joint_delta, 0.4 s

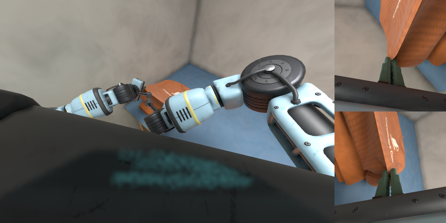R joints 101 -13 -122 98 -137 90 54, 427 81 971, 80 -10 -59, 55 -28 79, 5. L joints 42 52 -52 115 11 -61 -43, 534 280 971, 83 1 -56, -55 27 -79, 2. Torso joints 517. Base. Head 14 54. Camera 83 18 1431, 56 14 -81, 25 -97 0

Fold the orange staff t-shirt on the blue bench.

R453469486483484516526502 L446529497515463527531499 B500500500 E500499
